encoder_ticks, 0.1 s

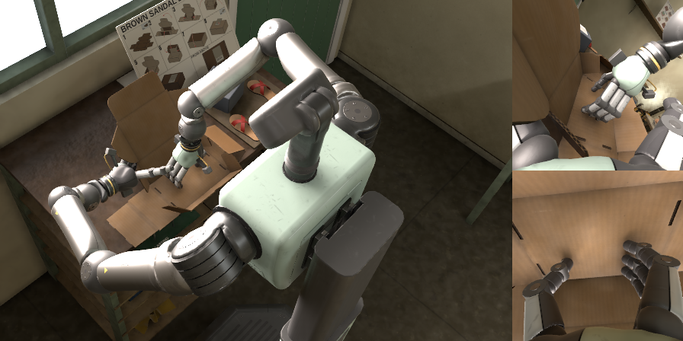R joints 89 24 -119 101 -58 -12 77, 490 -104 861, 10 3 -100, 2 100 3, 75, tips 0 -48 145, 23 45 146, 0 45 146, -23 45 147. L joints 40 20 -43 56 -71 33 128, 543 -29 938, -9 -99 -13, -82 0 57, 126, tips 0 102 125, 23 -102 129, 0 -102 129, -23 -102 129. Torso joints 815. Base. Camera -274 608 2348, 34 -47 -81, -74 -67 8
3061,2321,694,3202,1384,1917,2924,75,0,-48,145,23,45,146,0,45,146,-23,45,147,2500,2276,1564,2686,1236,2423,3502,126,0,102,125,23,-102,129,0,-102,129,-23,-102,129,815,0,0,2048

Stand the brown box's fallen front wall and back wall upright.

3051,2316,686,3198,1390,1903,2924,75,0,-47,146,23,44,147,0,45,146,-23,46,147,2507,2275,1555,2678,1232,2427,3493,126,0,103,124,23,-102,129,0,-103,128,-23,-102,128,815,0,0,2048
